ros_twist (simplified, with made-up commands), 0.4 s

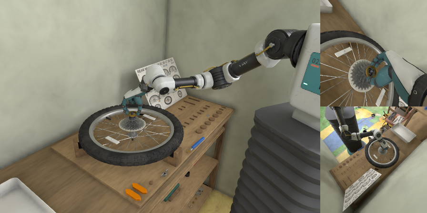R 439 -555 964, 0 0 -100, 77 -64 0, 37, tips 15 20 124, 24 70 125, 6 72 125, -10 43 56, -22 42 51. Base. Camera 732 352 1477, -39 -80 -45, -91 42 4

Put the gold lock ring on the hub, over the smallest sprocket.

twist: {linear: {x: 0.005, y: 0.000, z: -0.025}, angular: {x: 0.00, y: 0.00, z: 0.00}}
gripper: {position: 0.022}
thumb: {thumb_x: 0.000, thumb_y: 0.000, thumb_z: 0.000}
index: {index_x: 0.000, index_y: 0.000, index_z: 0.000}
middle: {middle_x: 0.000, middle_y: 0.000, middle_z: 0.000}
ring: {ring_x: 0.000, ring_y: 0.000, ring_z: 0.000}
little: {little_x: 0.000, little_y: 0.000, little_z: 0.000}
cmd_vel: {linear: {x: 0.000, y: 0.000}, angular: {z: 0.000}}
